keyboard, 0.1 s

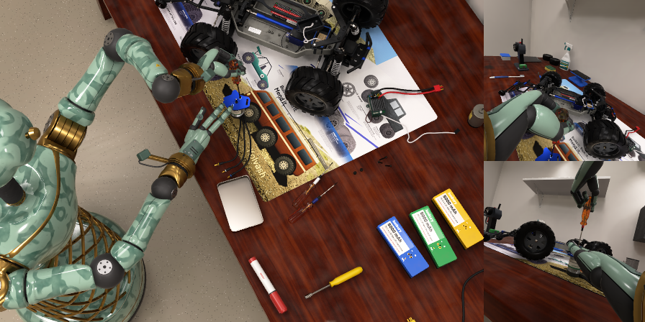R -129 1668 730, 2 69 73, 76 -48 44, 25, tips 46 87 63, 22 120 81, 4 129 86. L -28 1483 780, 83 56 -2, 8 -15 -99, 0, tips 13 -35 103, 15 -41 103, 6 -39 51. Camera 2443, -2 93 36, 100 2 0

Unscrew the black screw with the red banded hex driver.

R> x2 L> q4
